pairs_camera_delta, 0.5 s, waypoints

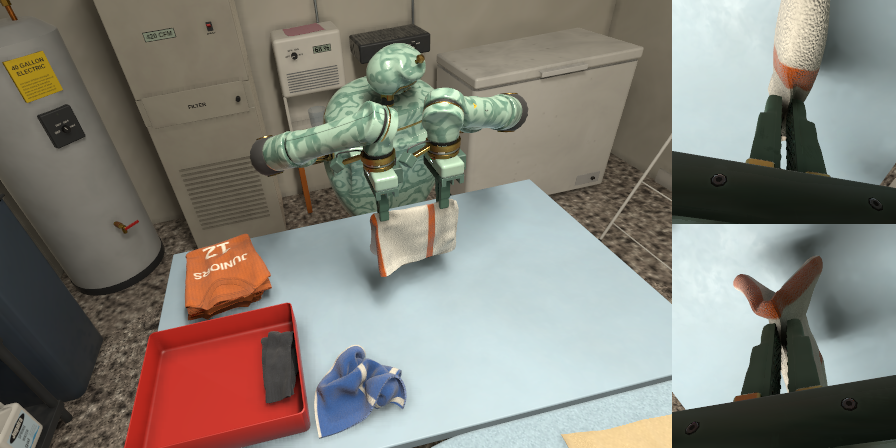R 104 -23 917, 14 80 59, -17 -57 81, 7. L 238 -51 930, 14 80 59, -17 -57 81, 6. Base. Camera 1584, -12 -79 -60

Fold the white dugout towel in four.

R: position x=+0 y=+0 z=+0 rotation rx=+0.1 ry=+0.0 rz=+0.0 grip=-2 | L: position x=+0 y=+0 z=+0 grip=+1 | base forward=+0 left=+0 turn_left=+0.0
